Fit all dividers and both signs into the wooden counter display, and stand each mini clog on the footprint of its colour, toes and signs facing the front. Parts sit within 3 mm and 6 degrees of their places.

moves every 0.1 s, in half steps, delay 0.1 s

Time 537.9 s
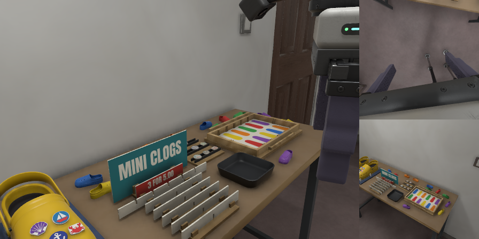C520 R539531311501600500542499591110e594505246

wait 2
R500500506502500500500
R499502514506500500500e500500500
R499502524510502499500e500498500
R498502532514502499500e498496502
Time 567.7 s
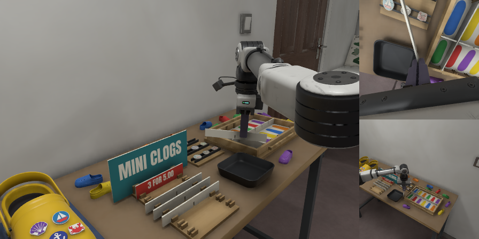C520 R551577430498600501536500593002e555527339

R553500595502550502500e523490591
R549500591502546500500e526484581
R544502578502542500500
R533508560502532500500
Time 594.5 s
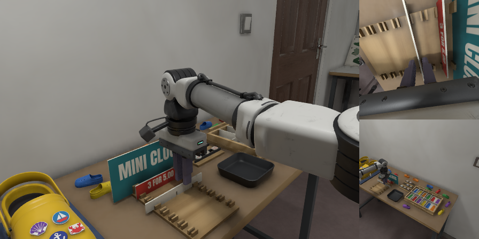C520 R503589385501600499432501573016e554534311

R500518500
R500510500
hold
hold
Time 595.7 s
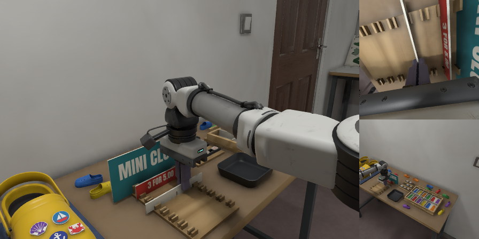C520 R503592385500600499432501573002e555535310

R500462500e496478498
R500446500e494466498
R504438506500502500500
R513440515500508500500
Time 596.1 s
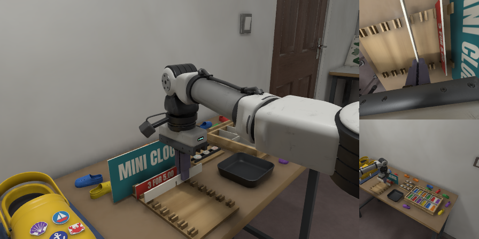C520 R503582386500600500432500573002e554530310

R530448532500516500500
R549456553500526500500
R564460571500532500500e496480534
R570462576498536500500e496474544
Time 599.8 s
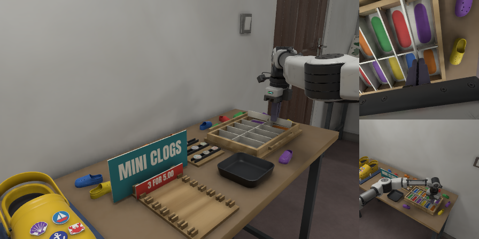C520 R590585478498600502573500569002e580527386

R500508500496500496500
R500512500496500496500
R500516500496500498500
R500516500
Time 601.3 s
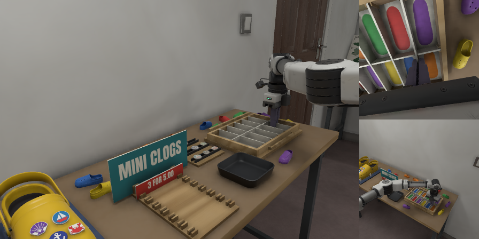C520 R590591478500600500573500569006e582530387

hold
R500492500
R500480500
R498464498
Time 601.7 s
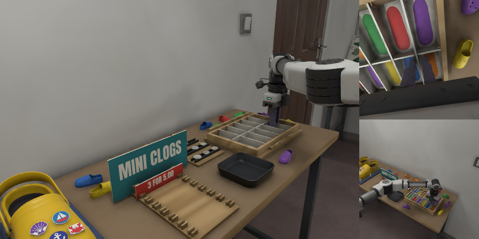C520 R590589478500600500573500569016e582529387

R496452494500502500500e490472495
R487454475500510500500e473474479
R471468446500520500500e449484449
R460484428500526500500
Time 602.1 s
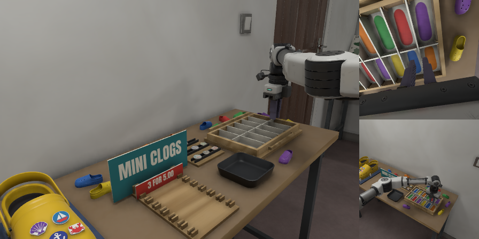C520 R589581474500600500576500565016e576525382

R458496426500528500500
R469506442498522498500
R480514467498512498500
R491514486498506500500
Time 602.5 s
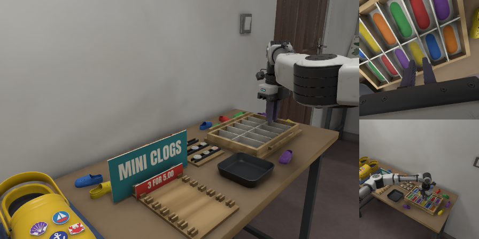C520 R581580461501600500586499551016e567527370

hold
R500502498
hold
hold
B503500500
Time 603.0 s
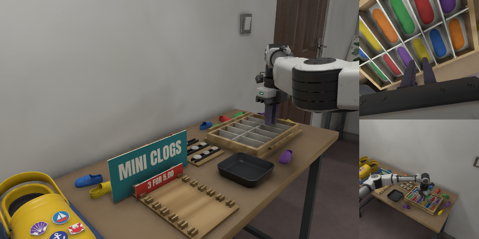C520 R580582459500600499587500550016e567527370

B513499500
B526497500
B540496500
B551495500
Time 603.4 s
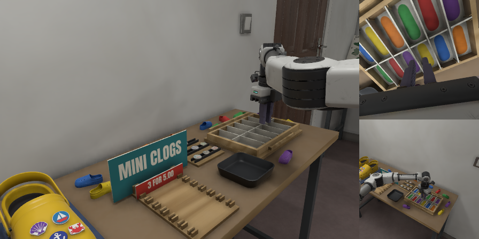C520 R572581464500600500587500550016e559527374

B559494500
B563494500
R500502502 B564494500
B561494500
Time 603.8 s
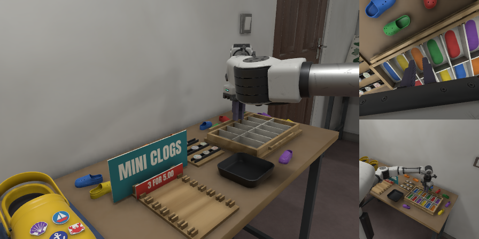C520 R549582477500600499587500550016e536527388

B555494500
B545495500
B534497500
B520498500
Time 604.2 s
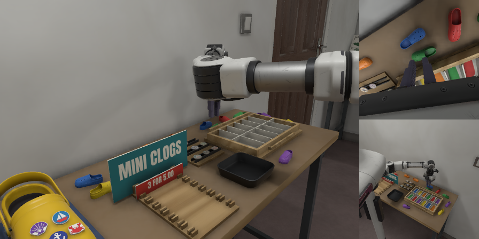C520 R532582488500600499587500550016e519527398

hold
hold
hold
hold
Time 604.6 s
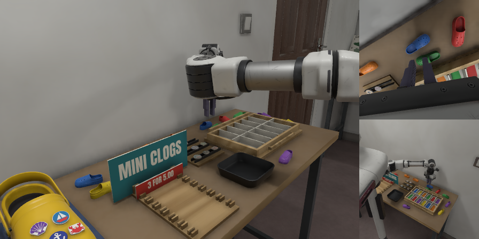C520 R531581488500600500587500550016e518527399

hold
hold
hold
R493498488500504500500
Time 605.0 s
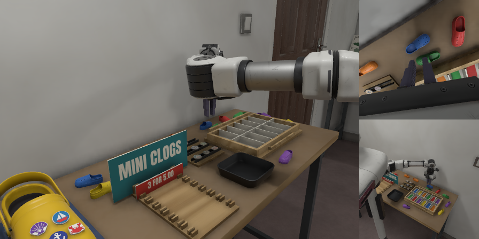C520 R531582488500600499587500550016e518527399

R485494473500510500500
R472488451500518500500
R462484430500526500500
R450482413500532500500e458490416
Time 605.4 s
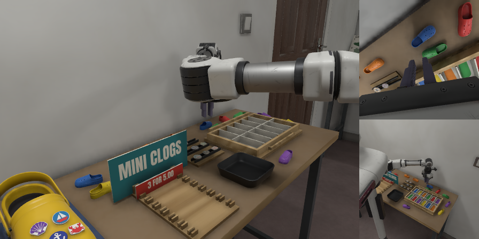C520 R526580479500600500592500539016e512527389

R447480405500536500500
R445478403498538500500
R447478403498538500500e473492402
R447478403498538500500e479490405
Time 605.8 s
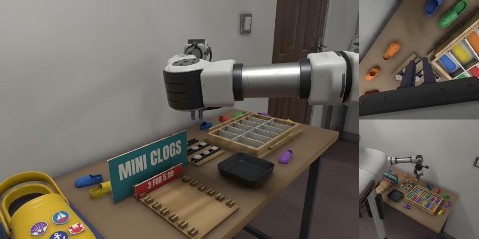C520 R514575459500600500599500513016e505525369

R445480401498536500500e485492403
R445480401498536500500e491492403
R447478401500536500500e497492404
R447478403500538500500e501490406
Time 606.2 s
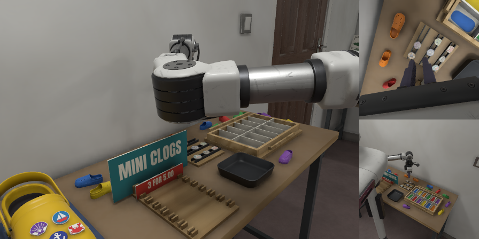C520 R503571439500600500599500486016e503524348

R445478403498538500500e507492406
R445480401498536500500e510492412
R445476403498536500500e516488415
R447482401498538498500e518486421
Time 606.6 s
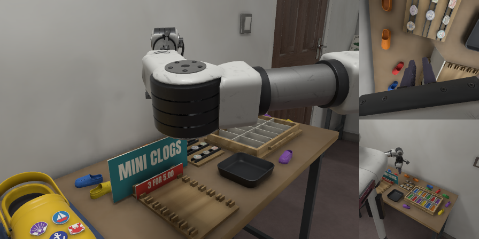C520 R491566418500600500592500460016e505522329

R447478403500538500500e522462419
R447484403500536500500
R447480407500536500500
R454490416498532500500
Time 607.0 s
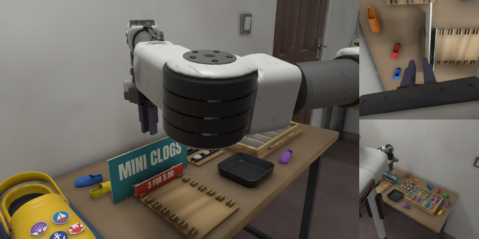C520 R480562398501600501578500437016e511518313

R463496432498526500500
R476506457498516500500
R487512477500508500500
R496510492
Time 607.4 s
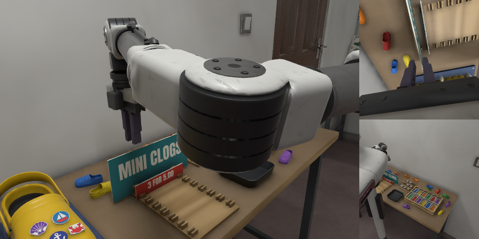C520 R474562388501600500568500427016e514519307

Re500482498
hold
R500500500
R500502500e500494498
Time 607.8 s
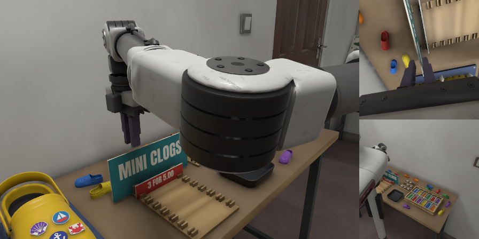C520 R474563387501600500568500427016e514519306

R498508500e500498500
R498516498e500502500
R498524498
R500526498
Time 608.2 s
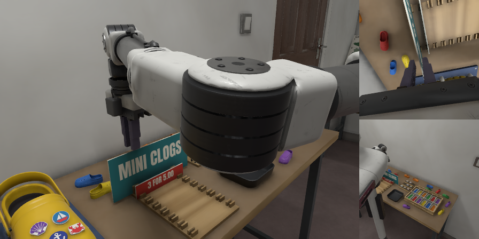C520 R474566387501600500568500427016e514519306

R500524500
R500522500
R500520500
R500516498
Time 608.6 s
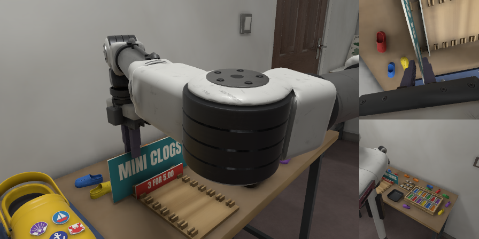C520 R474571387501600500568500427016e514522306

R500508498
R500502500
hold
R500500500500500500484
hold
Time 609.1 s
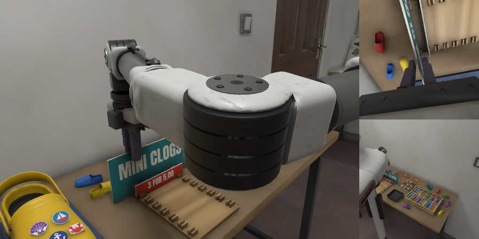C520 R474572387501600500568500427016e514522306

R500500500
hold
hold
hold
R500494500
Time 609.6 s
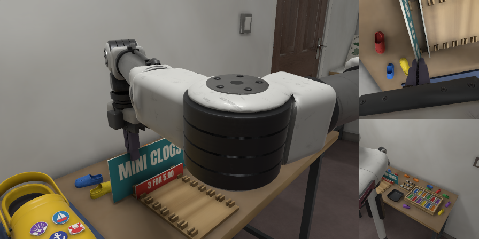C520 R474572387501600500568500427002e514522306

R500480500
R500462500
R500444500
R506440508
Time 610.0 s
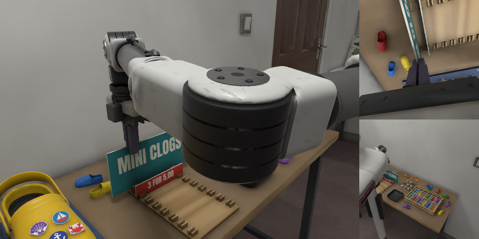C520 R474565387500600500568500427002e514519306

R515448521e493466514
R532466542e489472523
R553484567e482482539
R564496585
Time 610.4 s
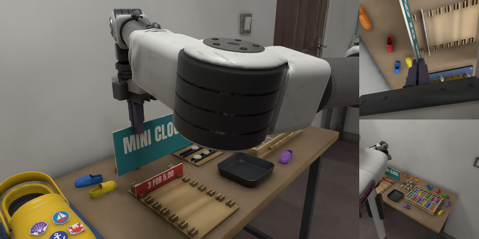C520 R480557395500600500568500427002e512514311

R569500592
R571500592e474498571
R571500592e478490571
R571500594502500498500e480490579
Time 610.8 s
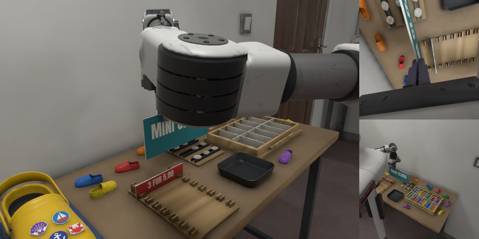C520 R495557414500600500568500427002e506513325

R571500594e482498583
R571498592e486496585
R571502592e491492592
R569500592e497490598
